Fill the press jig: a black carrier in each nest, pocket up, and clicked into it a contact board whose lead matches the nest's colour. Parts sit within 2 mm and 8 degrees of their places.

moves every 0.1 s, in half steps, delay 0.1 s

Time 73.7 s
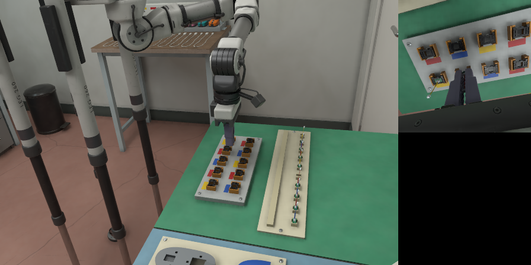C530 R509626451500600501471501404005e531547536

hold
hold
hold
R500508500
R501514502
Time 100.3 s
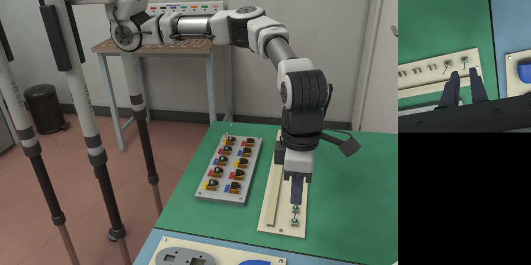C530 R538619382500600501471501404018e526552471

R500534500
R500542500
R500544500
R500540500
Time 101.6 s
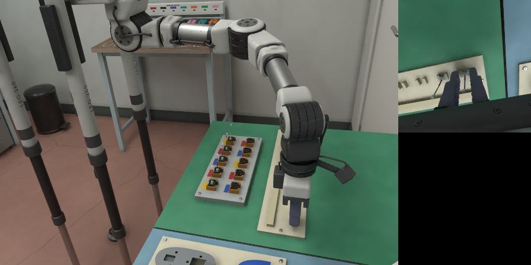C530 R538633383500600501471501404018e526559471

hold
hold
hold
hold
R498492501
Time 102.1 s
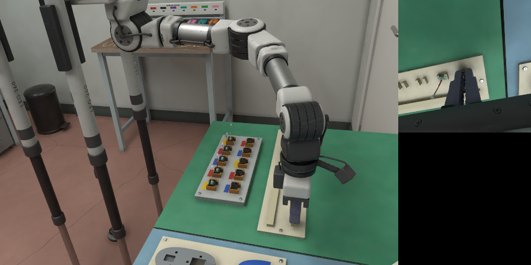C530 R538633383500600501471501404005e526559471

R494480501
R478468510
R455464525
R437470547
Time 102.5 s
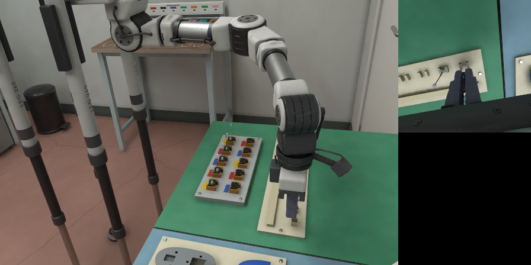C530 R535629384500600501471501404005e526557472

R433482569
R435494584
R435500589e524494576
R437502581e518498565
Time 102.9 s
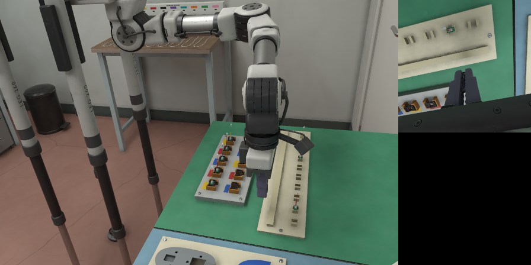C530 R522625398501600500471500404005e531553484

R443504566
R456504548
R470506533
R483504519
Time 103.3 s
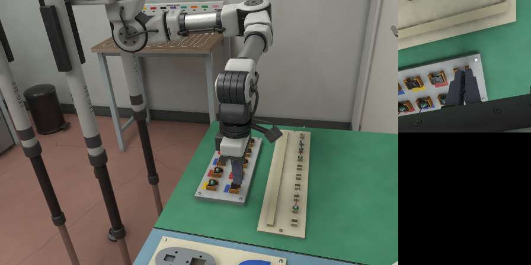C530 R511626409501600500471500404005e534552495

hold
hold
hold
R502508499
R502516499
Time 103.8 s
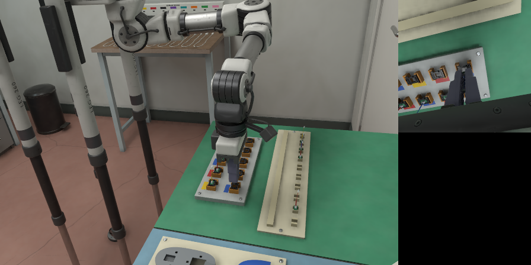C530 R509626411500600501471501404005e534552496

R500518500
R500516500
R500514500
R500514500
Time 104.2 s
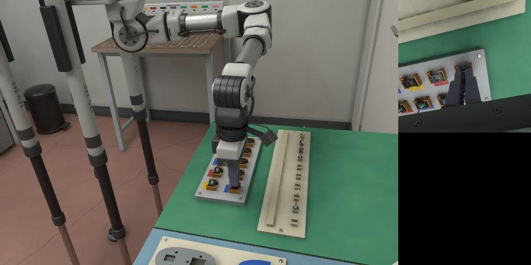C530 R509629411500600501471501404005e534554496

R500514500
R500520500
hold
hold
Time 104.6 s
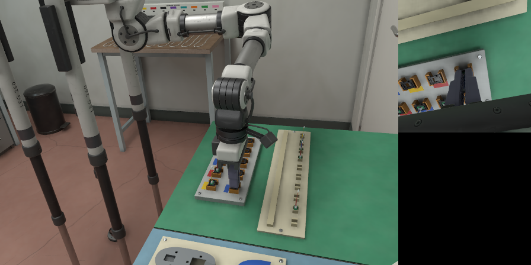C530 R509630411500600500471500404005e534554496

R500510500
R500502500501500502513
R500500500
hold
hold
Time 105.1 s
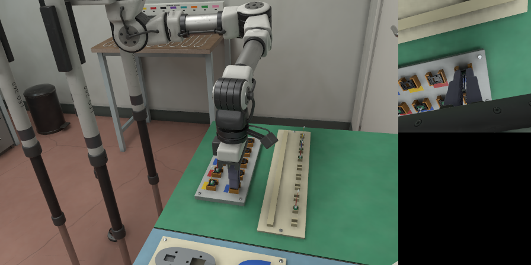C530 R509630411500600501471501404014e534554496

R500498500
R505488497
R513472495
R526446493
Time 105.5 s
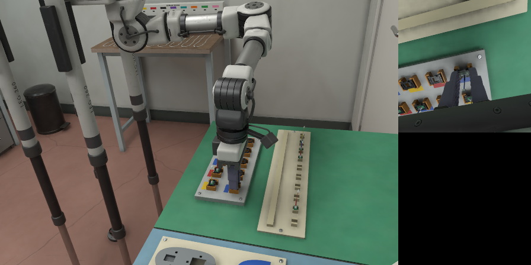C530 R510630411500600501471501404018e534554496

R538432486
R559440470
R574464452
R586490441
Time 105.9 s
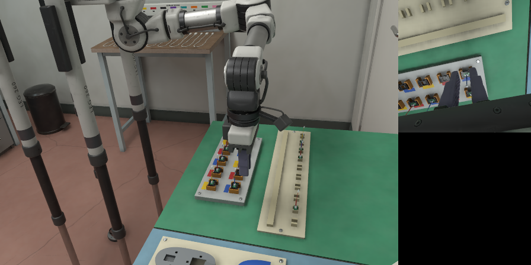C530 R517618408500600501471500404018e534548496

R587506438
R574512445
R560510455
R544508468
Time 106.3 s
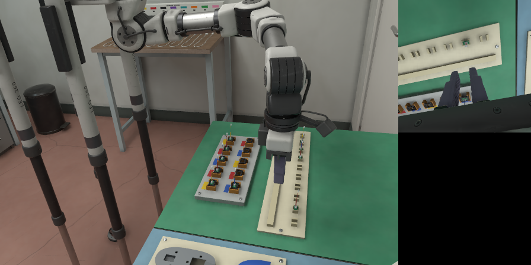C530 R534618396499600501471501404018e532550486

R528506480
R513502490
hold
R502500499
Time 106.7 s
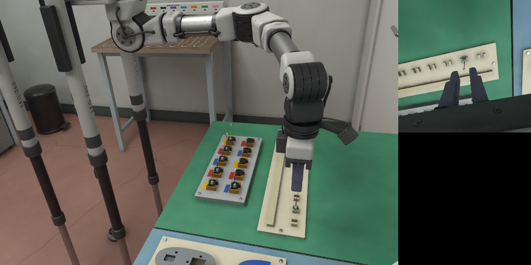C530 R541619392499600501471501404018e530552481

hold
R500502500
R500508500
R500518500
R500532500
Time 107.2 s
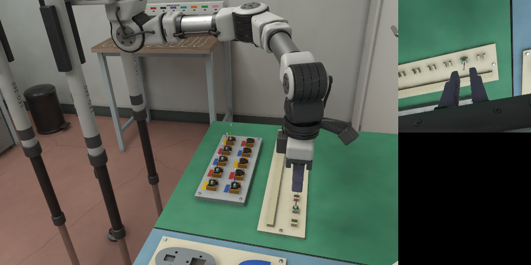C530 R541619392500600501471501404018e530552481

R500542500
R501546502
R500542500
R500534500
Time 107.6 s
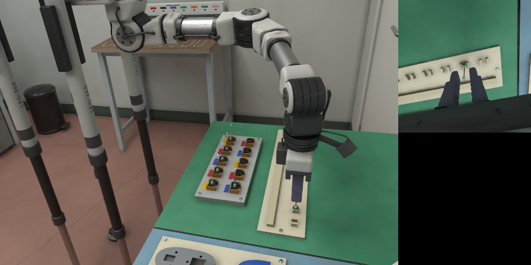C530 R541627392500600501471501404018e530556480

R500526500
R500516500
R500512500
hold
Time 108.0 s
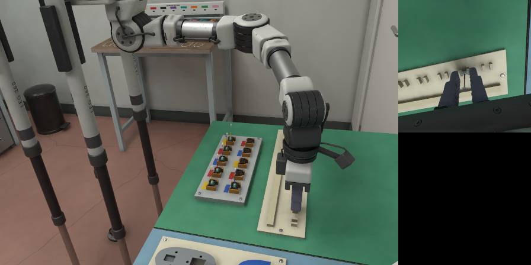C530 R541632392500600501471501404018e530559480

hold
hold
R500500500500500500482
hold
hold
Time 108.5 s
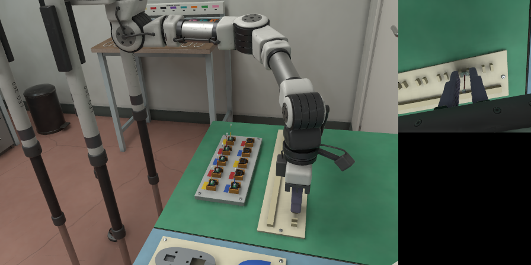C530 R541633392500600501471501404018e530559480

hold
hold
hold
R497492502
R493480504
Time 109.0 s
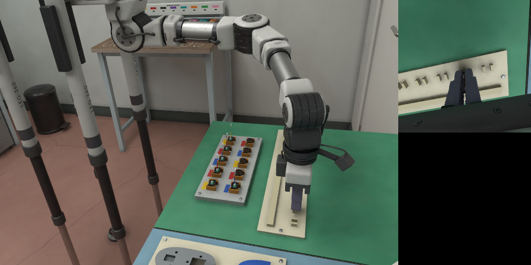C530 R541633392500600501471501404005e530559480

R483472519
R464472543
R448476566
R435482580
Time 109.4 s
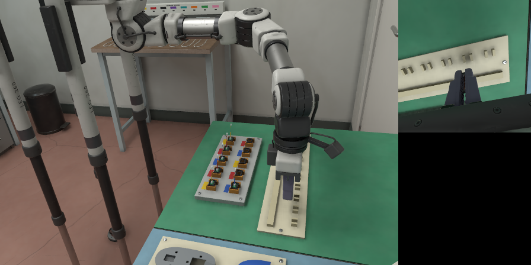C530 R536628397500600501471501404005e531556485

R430488585
R429494586
R436498579
R446502567e505500550
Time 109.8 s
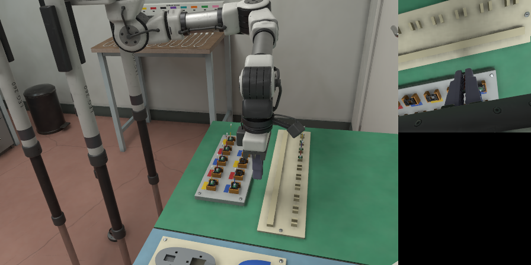C530 R521626414500600500471500404005e534552500

R459504550
R471506534
R483504519
hold
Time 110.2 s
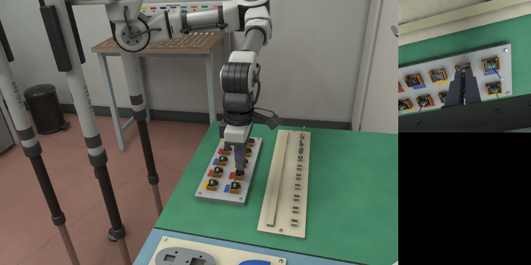C530 R514626423500600500471500404005e535551509

hold
hold
R502506499
R503514501
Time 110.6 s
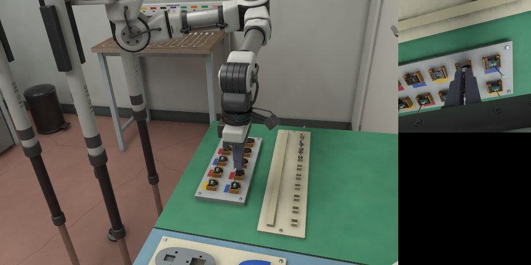C530 R513626423500600501471500404005e535551509

R502518499
R500516500
R500514500
R500514500
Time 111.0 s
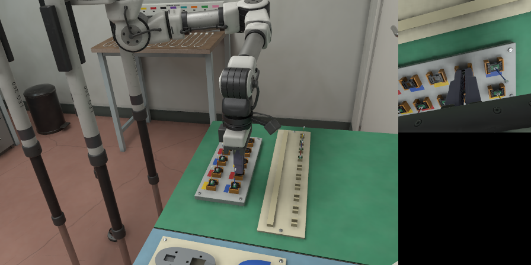C530 R513630423500600501471501404005e535553509

R500514500
R500520500
hold
hold
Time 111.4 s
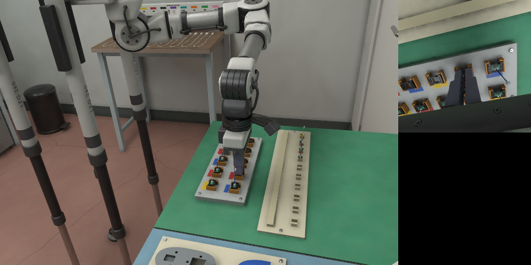C530 R513630423500600500471500404005e535553509

R500510500
R500502500500500500513
R500500500
hold
hold
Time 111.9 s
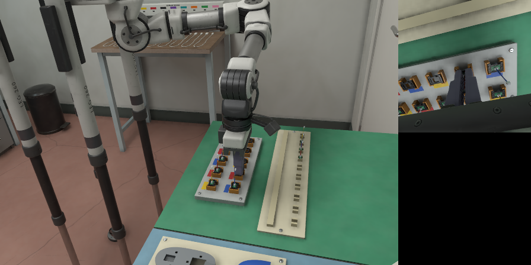C530 R513630423500600501471500404005e535553509

hold
hold
R502498499
R506486499
R514470497
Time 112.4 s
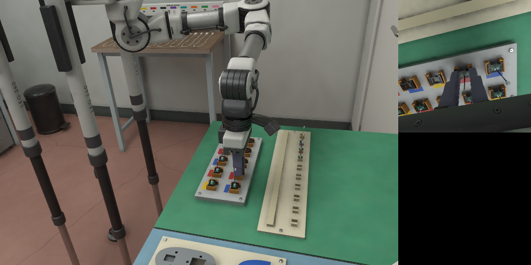C530 R513630423500600500471500404018e535553509

R526446493
R540430494
R559438515
R577464544
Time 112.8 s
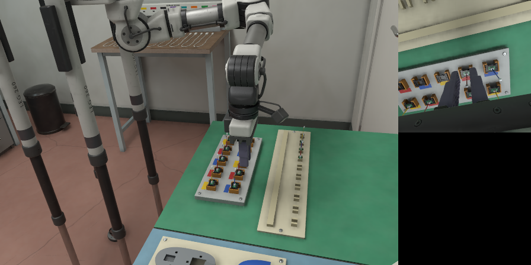C530 R518621422500600500471500404018e535548510

R587490566
R588502572
R588508575
R588508575502500499500
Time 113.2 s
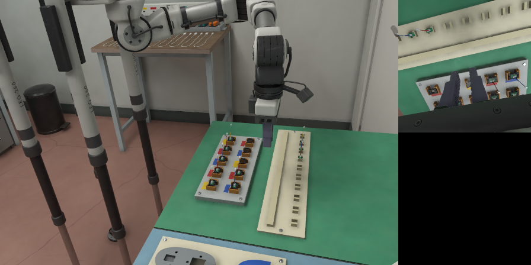C530 R535616434500600500471500404018e534546524

R588508575
R584506572
R573506565
R562506553
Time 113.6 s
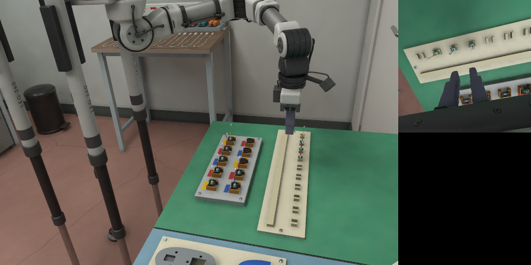C530 R552618449500600501471500404018e531547536

R544504537
R527502524
R513500511
hold
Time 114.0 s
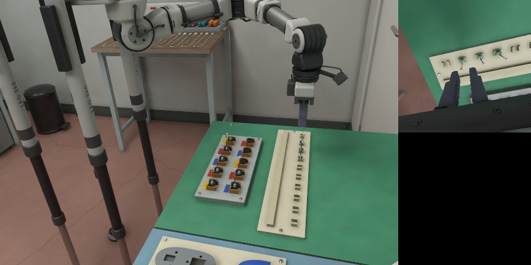C530 R561619458500600501471500404018e529548541

hold
hold
R500508500
R500518500
R500534500
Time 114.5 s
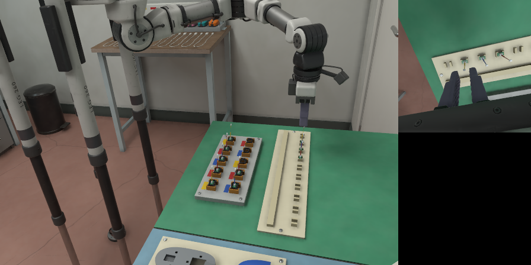C530 R562619458500600501471501404018e529548542

R500542500
R498544501
R498540501
R500534500
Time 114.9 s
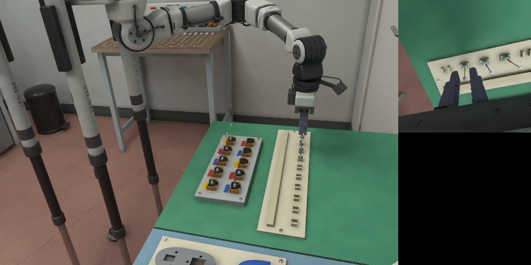C530 R562627459500600501471501404018e530552541

R500528500
R500518500
R500510500
hold
